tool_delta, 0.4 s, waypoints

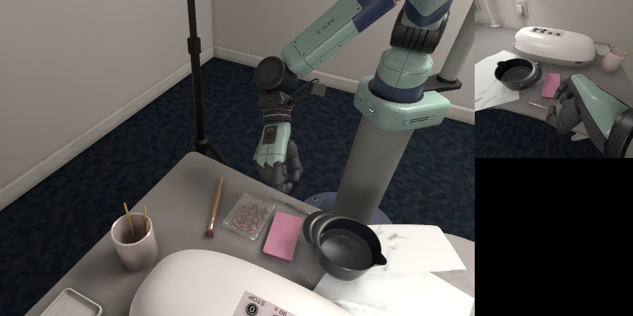R 128 514 485, 43 86 -28, -55 0 -84, 5, tips 18 32 107, 18 62 107, 6 43 74, -10 40 66, -21 39 60. Camera 573, 1 67 74, 100 -2 0

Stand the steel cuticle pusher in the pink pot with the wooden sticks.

R465503556501498499499t500500499i499500500r500500500l501500500
